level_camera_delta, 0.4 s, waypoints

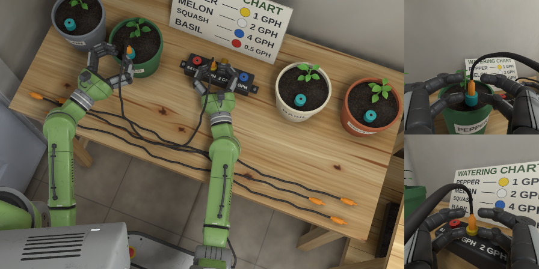R 33 1351 618, -12 1 99, 99 1 12, 18, tips 19 -17 131, 18 17 130, -18 18 130, -18 -17 131. L -210 1249 611, 60 -5 80, 80 2 -60, 26, tips 18 21 131, 18 -21 131, -18 -20 130, -18 21 130. Base. Camera 2226, 0 96 29, 100 0 0

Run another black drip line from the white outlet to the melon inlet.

R503500489500500499486t500506500i500491500m500491500r500509500 L489499485500500500499t500499500i500500500m500500500r500500500 B500500500
